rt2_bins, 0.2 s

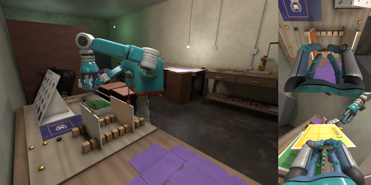R 455 147 150, -34 94 0, 93 34 -13, 3, tips 0 -7 123, 8 0 123, 0 9 123, -9 0 123. L 456 474 238, 0 -1 -100, -41 -91 1, 24, tips 0 19 123, 19 0 123, 0 -19 123, -19 0 123. Base. Camera 452 1148 410, -32 -90 -30, -94 34 -1

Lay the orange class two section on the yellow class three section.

0 129 122 112 105 178 124 254 128 128 128 128 128 128 128 128 128 128 128 128 139 160 121 128 128 128 206 128 128 128 128 128 128 128 128 128 128 128 128 128 128 128
